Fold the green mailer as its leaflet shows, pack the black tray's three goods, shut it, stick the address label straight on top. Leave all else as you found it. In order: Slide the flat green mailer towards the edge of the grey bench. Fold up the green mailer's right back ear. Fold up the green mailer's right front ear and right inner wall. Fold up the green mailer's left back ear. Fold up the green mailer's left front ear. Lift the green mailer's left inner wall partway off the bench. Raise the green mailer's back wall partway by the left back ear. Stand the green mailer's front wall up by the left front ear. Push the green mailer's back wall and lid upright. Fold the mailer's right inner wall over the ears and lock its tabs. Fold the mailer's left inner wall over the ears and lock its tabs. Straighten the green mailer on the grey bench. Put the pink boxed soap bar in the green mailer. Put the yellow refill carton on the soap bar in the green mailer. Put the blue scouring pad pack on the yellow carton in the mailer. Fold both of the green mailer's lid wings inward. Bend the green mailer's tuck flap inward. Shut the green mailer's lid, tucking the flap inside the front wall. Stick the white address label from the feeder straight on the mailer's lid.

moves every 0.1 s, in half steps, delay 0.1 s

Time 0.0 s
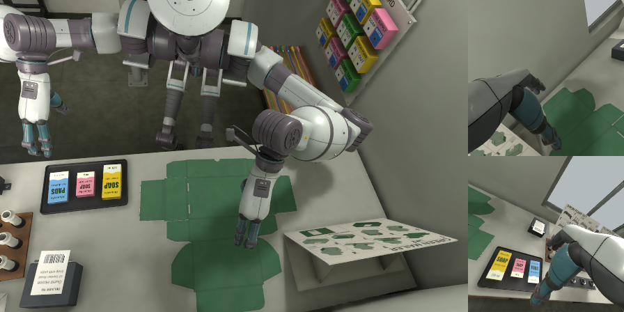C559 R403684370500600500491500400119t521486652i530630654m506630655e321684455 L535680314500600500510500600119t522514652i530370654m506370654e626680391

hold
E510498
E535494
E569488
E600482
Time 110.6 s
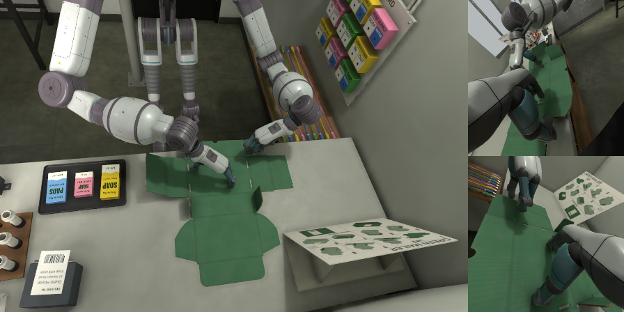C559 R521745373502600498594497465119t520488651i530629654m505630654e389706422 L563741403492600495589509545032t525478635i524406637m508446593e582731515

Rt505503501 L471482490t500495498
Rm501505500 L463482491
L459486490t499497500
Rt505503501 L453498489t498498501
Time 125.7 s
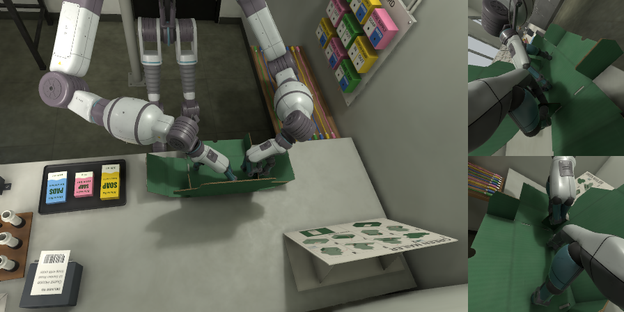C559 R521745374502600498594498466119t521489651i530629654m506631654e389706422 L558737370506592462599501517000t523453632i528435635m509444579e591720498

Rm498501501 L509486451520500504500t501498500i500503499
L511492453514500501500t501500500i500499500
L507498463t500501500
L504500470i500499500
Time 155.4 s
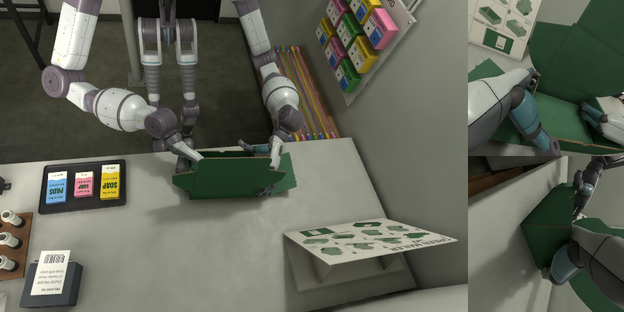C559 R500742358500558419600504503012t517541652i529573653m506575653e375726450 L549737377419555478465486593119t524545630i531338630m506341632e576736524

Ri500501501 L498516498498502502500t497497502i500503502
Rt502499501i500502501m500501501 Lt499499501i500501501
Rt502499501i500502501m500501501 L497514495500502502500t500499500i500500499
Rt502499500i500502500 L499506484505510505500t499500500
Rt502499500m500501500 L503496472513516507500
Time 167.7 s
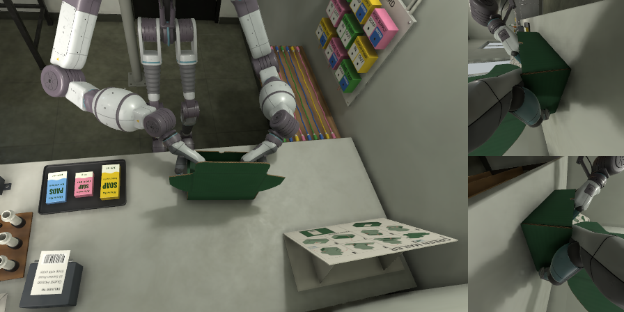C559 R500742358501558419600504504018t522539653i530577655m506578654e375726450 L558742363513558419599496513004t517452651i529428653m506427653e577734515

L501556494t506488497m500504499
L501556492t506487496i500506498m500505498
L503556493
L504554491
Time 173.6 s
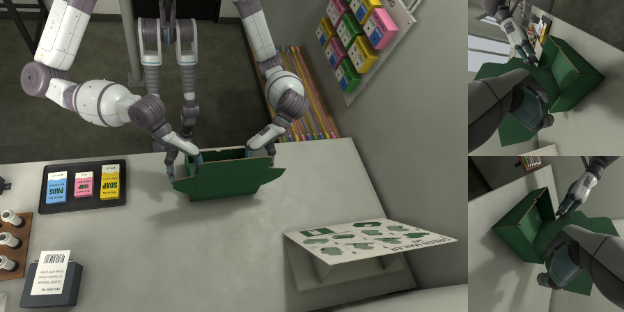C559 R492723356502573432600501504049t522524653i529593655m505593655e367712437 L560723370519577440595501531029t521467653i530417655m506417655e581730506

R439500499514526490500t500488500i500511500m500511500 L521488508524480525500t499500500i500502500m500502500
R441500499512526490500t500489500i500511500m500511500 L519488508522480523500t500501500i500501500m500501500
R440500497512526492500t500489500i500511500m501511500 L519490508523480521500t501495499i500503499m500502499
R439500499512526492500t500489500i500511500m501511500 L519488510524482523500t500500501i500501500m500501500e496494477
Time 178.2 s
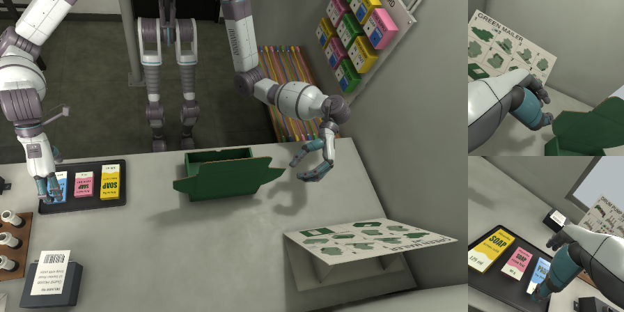C559 R397729354500600500520500402113t521493653i530624655m506627654e336712472 L587704363421547460455501589024t521464653i530420654m506420654e557735487

R555524512500502500500i500497500m500495500
R526540505t500502500i501500500m500499500
R506546501t500508501i500497500m500498500
R502542502t500501500i500501500
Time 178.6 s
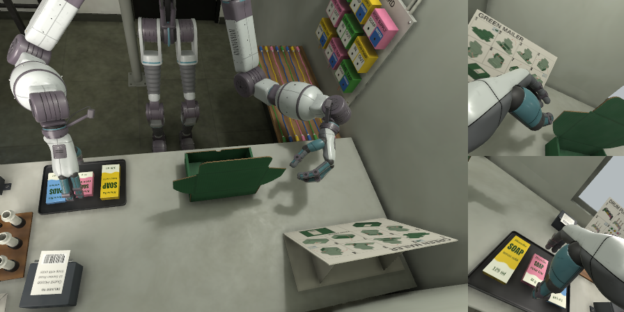C559 R409733356500600500518500402103t521497653i530620655m506621654e342717471 L587704363421547460455500589024t521464653i530420654m506420654e557735487

R502538500t500498500i500499500m500498500
R500536500
R500522500m500499500
R498508500
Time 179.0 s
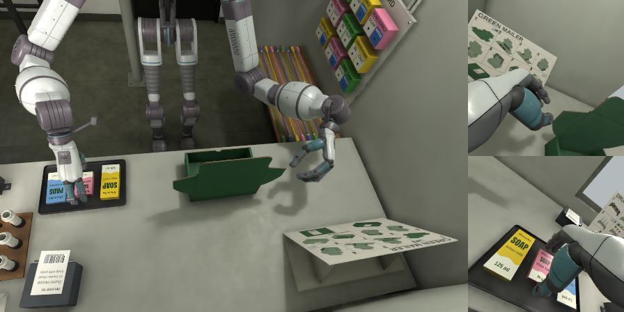C559 R409742356500600500518500402101t521498653i530619655m506620654e343720474 L587704363421547460455500589024t521464653i530420654m506420654e557735487

Ri500501500
Rt500501500i500500499m500498500
Rt500504500i500496500m500495500
Rt500508500i500493500m500492500
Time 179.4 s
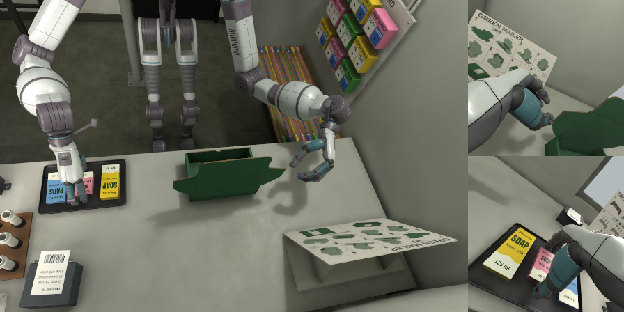C559 R409743356500600500518500402102t521497653i530619655m506619654e343720474 L587704363421547460455501589024t521464653i530420654m506420654e557735487

Rt500510500i500491500m500490500
Rt500510500i500490500m500489500
Rt500499500i500501500m500499500
Rt500504500i500499500m500499500
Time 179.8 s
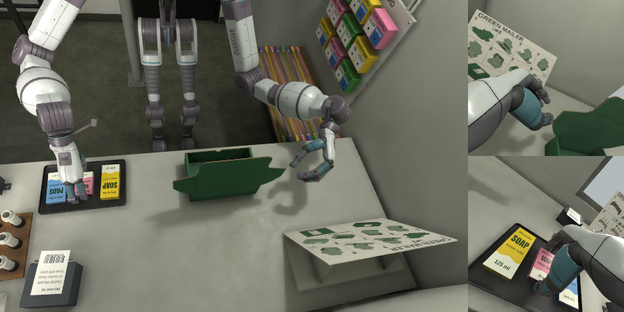C559 R409743356500600500518500402082t521506653i530609655m506609654e343720474 L587704363421547460455500589024t521464653i530420654m506420654e557735487

Rt500511500i500495500m500498500
Rt501517500i500490500m500495500
hold
Rt501516499i500488500m500492499
hold
Rm500492499
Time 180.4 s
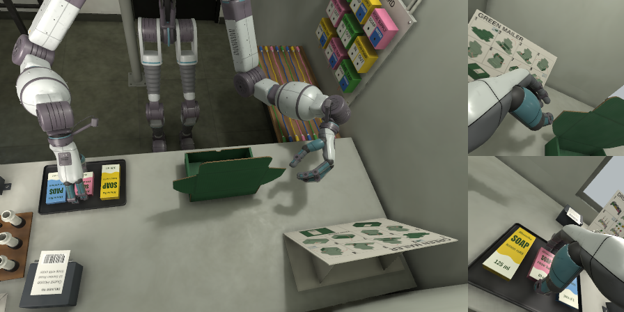C559 R409743356500600500518500402080t522508653i530608655m506609654e343720474 L587704363421547460455500589024t521464653i530420654m506420654e557735487

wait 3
R500496500
R500486500
R502470502
R506442509
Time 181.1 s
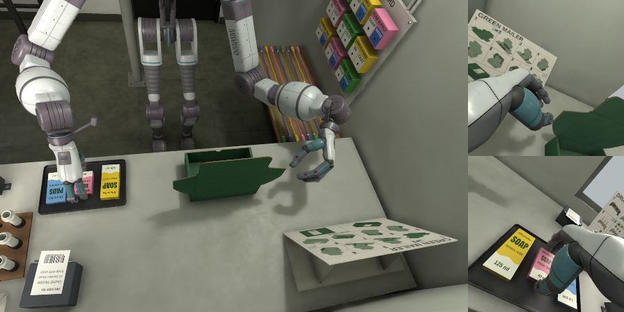C559 R409741356500600500518500402080t522508653i530608655m506608654e343720474 L587704363421547460455500589024t521464653i530420654m506420654e557735487

R511424516
R510444514
hold
hold
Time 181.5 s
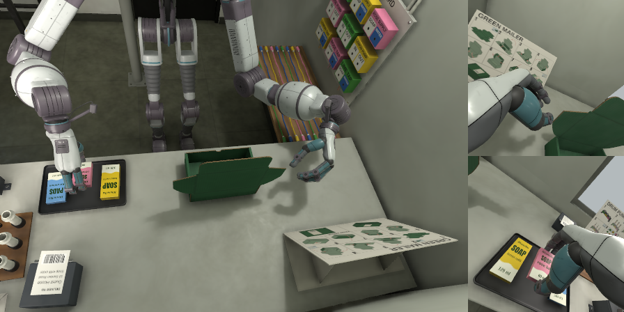C559 R411729359500600500518500402080t522508653i530608655m506608654e342717470 L587704363421547460455501589024t521464653i530420654m506420654e557735487

hold
R535474517
R569452533
R581448536500494500500
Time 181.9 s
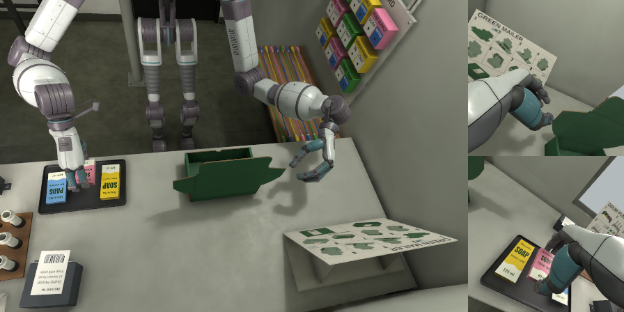C559 R415726361500600500518500402080t522508653i530608655m506608654e343717469 L587704363421547460455501589024t521464653i530420654m506420654e557735487

R574460528500486500500
R562476516500476500500 L500500500
R554492506502466500500
R549498501502462498500
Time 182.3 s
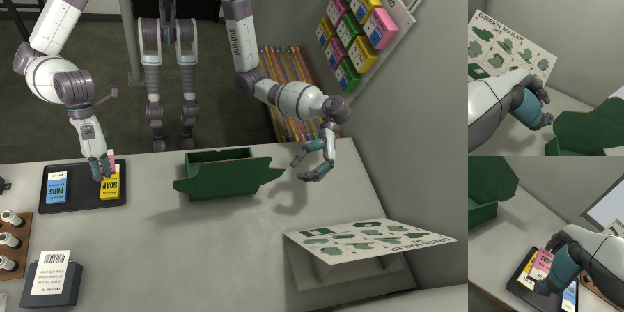C559 R430719366499600499531500405080t522508653i530608655m506608654e349718462 L587704363421547460455500589024t521464653i530420654m506420654e557735487

R551498501500462498500
R550498503500462498500
R550498503500460498500
R549500501500462498500
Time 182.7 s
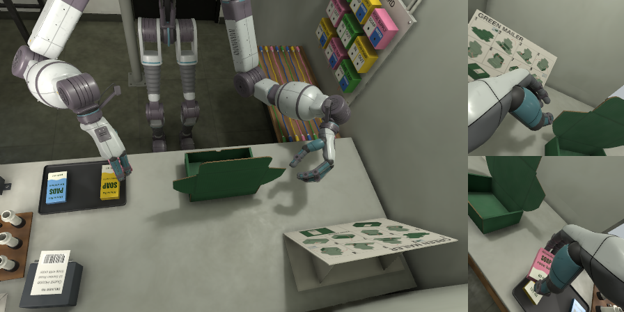C559 R441718367500600500557500418080t522508653i530608655m506608654e351716457 L587704363421547460455500589024t521464653i530420654m506420654e557735487

R549500501500462498500
R551498501502462498500
R551496501500462498500
R551498501500462500500
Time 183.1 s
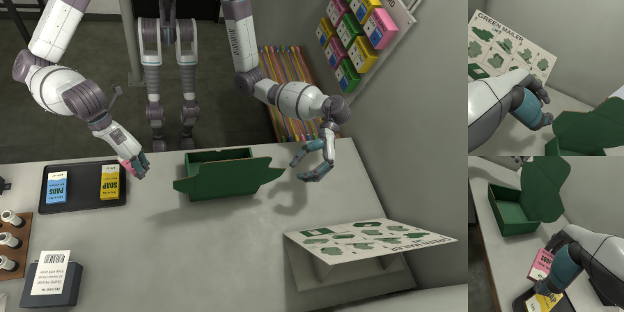C559 R452718367500600500578500437080t522508653i530608655m506608654e354714450 L587704363421547460455500589024t521464653i530420654m506420654e557735487

R550500503500462500500
R550498503500462498500
R550498503502462498500
R549498501502462498500e541496465
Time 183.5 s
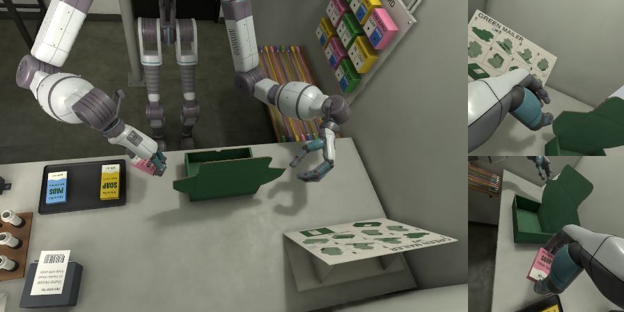C559 R463718368500600500593500462080t522508653i530608655m506608654e361713442 L587704363421547460455500589024t521464653i530420654m506420654e557735487

R551498501500462500500e545498466
R550498503500464500500
R550496503500464500500
R549498501500462498500
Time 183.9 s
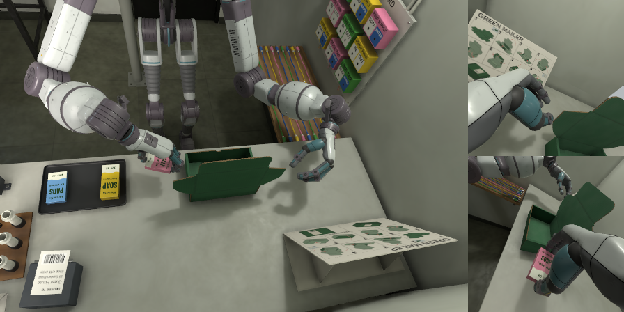C559 R474718368500600500599500490080t522508653i530608655m506608654e370711434 L587704363421547460455500589024t521464653i530420654m506420654e557735487

R553498502502464498500
R565500502502472500500
R578500505500480500500
R595502506500490500500
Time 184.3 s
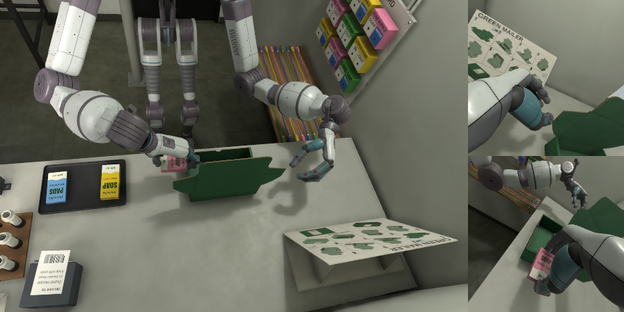C559 R487718369500600501599500514080t522508653i530608655m506608654e381709427 L587704363421547460455500589024t521464653i530420654m506420654e557735487

R603500505
R609502506
R609502504498500500500
R607510504
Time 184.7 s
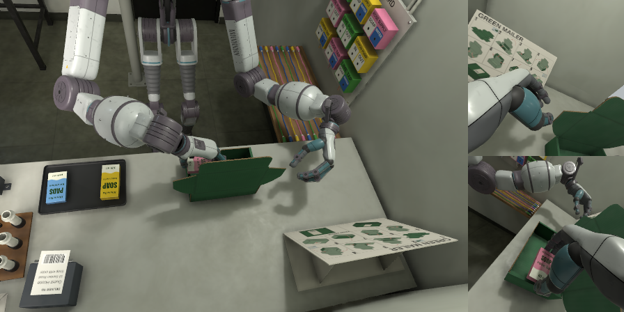C559 R510718370499600501598500517080t522508653i530608655m506608654e398708421 L587704363421547460455500589024t521464653i530420654m506420654e557735487

R599514503
R563512502t500517500i499490500
hold
hold
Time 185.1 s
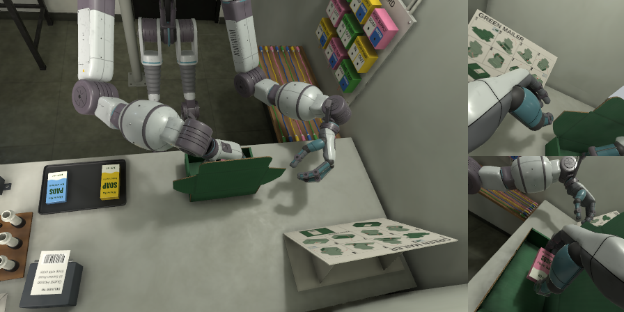C559 R527720371499600501598501518080t522508653i530608655m506608654e414706419 L588704363421547460455500589024t521464653i530420654m506420654e557735487

hold
hold
R502500500
hold
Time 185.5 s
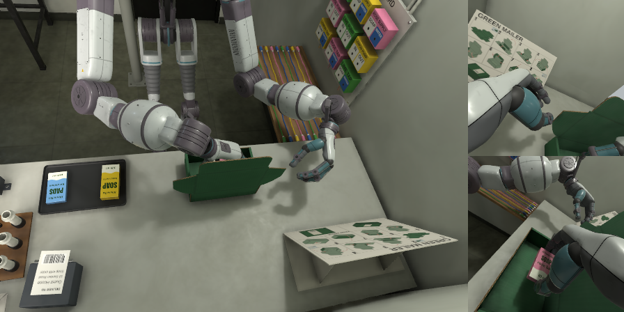C559 R526720371500600500598500517080t521508653i530608655m506608654e414707419 L587704363421547460455501589024t521464653i530420654m506420654e557735487

R502500500
hold
hold
hold
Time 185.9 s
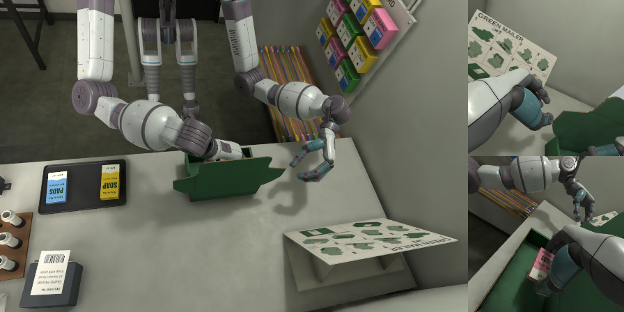C559 R526721371500600500598500517080t521508653i530608655m506608654e414707419 L587704363421547460455500589024t521464653i530420654m506420654e557735487

R500516498
R500534498
R500552498
R500562498
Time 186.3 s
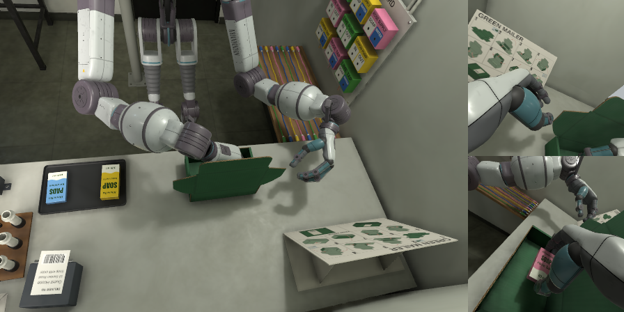C559 R527725370500600500598500517080t521508653i530608655m506608654e414708420 L587704363421547460455500589024t521464653i530420654m506420654e557735487

R500568498
R500564498
R500552498
R500538502t499513500i500492500m500495500
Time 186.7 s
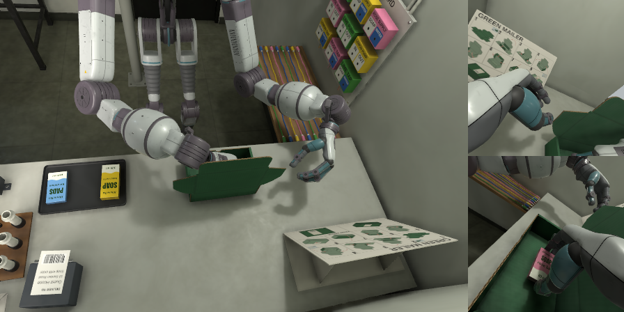C559 R527740370500600500599500517080t521508653i530608655m506608654e413712424 L587704363421547460455500589024t521464653i530420654m506420654e557735487

R500518500t500504500i500497500m500498500
Rt500499500i500501500m500501500
hold
Ri500501500m500501500
Rt500499500i500501500m500501500
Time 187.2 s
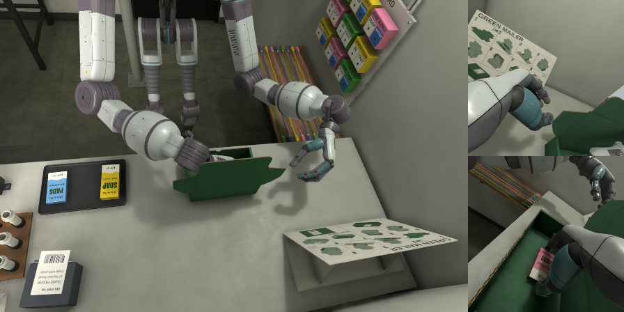C559 R527743370500600500599500517083t521506653i530609655m506609654e413714425 L587704363421547460455501589024t521464653i530420654m506420654e557735487

Rt500497500i500503500m500503500
Rt500493500i500507500m500507500
Rm500507500
hold
hold
